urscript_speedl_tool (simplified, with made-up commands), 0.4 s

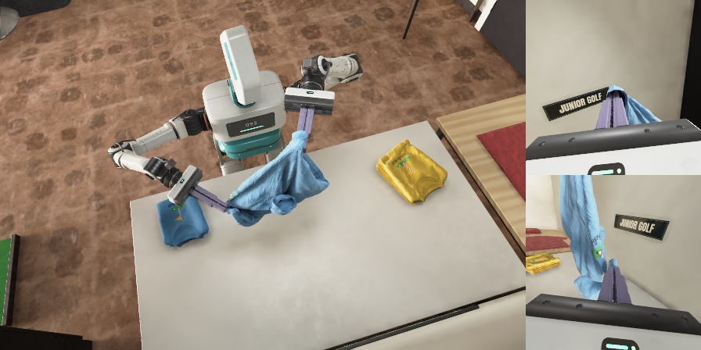R -195 972 430, 86 20 -47, -48 -1 -88, 3. L 48 705 473, -20 6 -98, -98 0 20, 2. Base. Camera 1344, -6 87 49, 100 7 0

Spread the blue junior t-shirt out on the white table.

right: speedl(in_tool([-0.034, -0.028, 0.025, 0.10, -0.02, -0.02]), a=5)
right: rq_move(246)
left: speedl(in_tool([0.047, 0.020, 0.000, 0.07, -0.06, 0.00]), a=5)
left: rq_move(254)
set_base([0.000, 0.000, 0.000])
